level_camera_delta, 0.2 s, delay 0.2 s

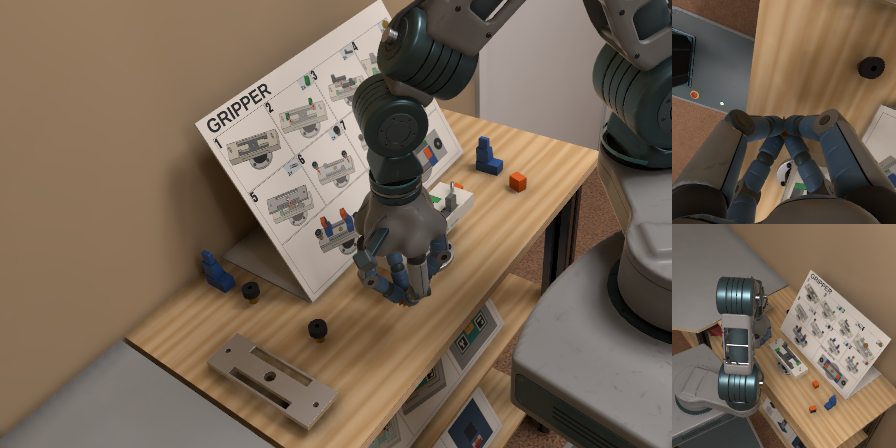R 0 650 637, -1 100 0, -32 0 95, 8, tips 0 -13 158, 13 0 158, 0 14 158, -14 0 157. Base. Camera 722, -9 64 77, 99 14 0

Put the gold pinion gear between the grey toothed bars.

R535457590499517499492t500511494i484500491m500484491r514500492 B500500500
